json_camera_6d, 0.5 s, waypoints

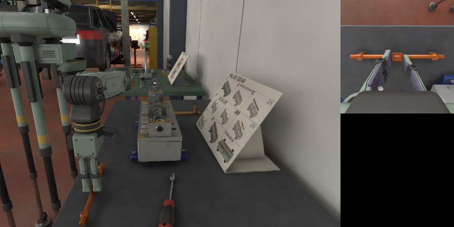R -205 178 601, -2 95 33, -9 -33 94, 29. Base. Camera 418, 2 -94 -33
{"arm": {"position": [-0.205, 0.178, 0.601], "rotation": [-0.996, 0.012, -0.091, -0.090, -0.326, 0.941], "gripper": 0.029}, "base": [0.000, 0.000, 0.000]}

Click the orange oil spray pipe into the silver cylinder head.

{"arm": {"position": [-0.199, 0.093, 0.577], "rotation": [-0.996, 0.013, -0.091, -0.090, -0.326, 0.941], "gripper": 0.018}, "base": [0.000, 0.000, 0.000]}
